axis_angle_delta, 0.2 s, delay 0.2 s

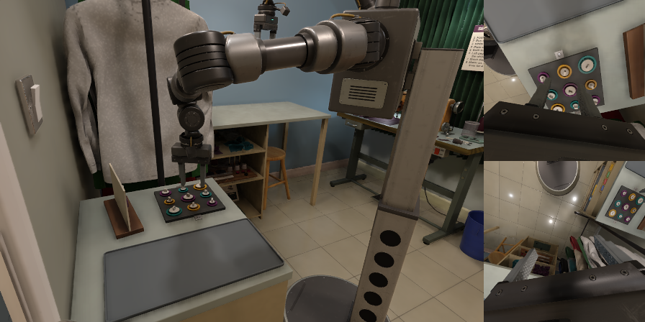R 456 -25 489, 0 0 -100, 0 100 0, 110. L 449 426 106, 1 0 -100, 89 45 0, 50. Base. Camera -74 1021 504, 47 -80 -38, -85 -52 3

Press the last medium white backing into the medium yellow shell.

right position: 0.0 0.0 0.0
left position: 0.1 0.0 1.6; rotation: -0.30 0.89 -0.33 0.2
base: 0.0 0.0 0.0
